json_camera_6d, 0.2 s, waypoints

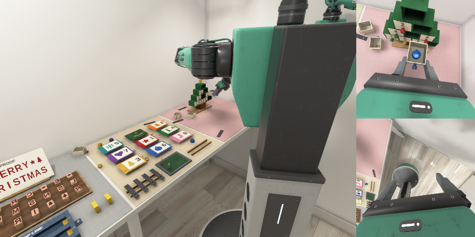R 726 -358 937, 5 90 43, 98 4 -20, 110. L 280 -188 1382, -39 55 74, 72 -33 62, 47. Base. Camera 1366, -6 -90 -43
{"right": {"position": [0.726, -0.358, 0.937], "rotation": [0.200, -0.431, 0.880, 0.978, 0.038, -0.204], "gripper": 0.110}, "left": {"position": [0.280, -0.188, 1.382], "rotation": [-0.581, -0.770, 0.263, 0.716, -0.331, 0.615], "gripper": 0.047}, "base": [0.000, 0.000, 0.000]}

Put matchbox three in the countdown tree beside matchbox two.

{"right": {"position": [0.726, -0.358, 0.937], "rotation": [0.200, -0.431, 0.880, 0.978, 0.037, -0.204], "gripper": 0.110}, "left": {"position": [0.268, -0.198, 1.399], "rotation": [-0.578, -0.775, 0.257, 0.716, -0.330, 0.615], "gripper": 0.044}, "base": [0.000, 0.000, 0.000]}
